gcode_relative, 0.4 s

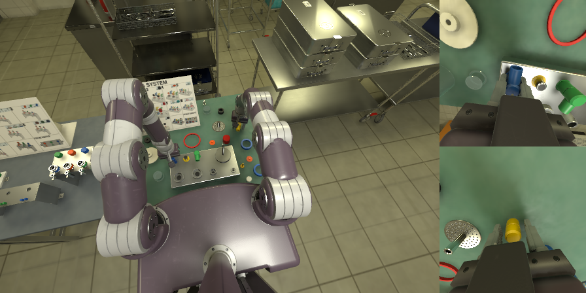R 572 -245 23, 1 0 -100, -36 -93 0, 49. L 401 154 76, 1 0 -100, 1 -100 0, 28. Base. Camera 5 -14 889, 46 -9 -88, -20 -98 0

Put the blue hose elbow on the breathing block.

T1 G91 G1 X0.0 Y0.1 Z0.1
T2 G91 G1 X-0.1 Y0.1 Z3.1 A0.0 B0.0 C0.0 S17.7
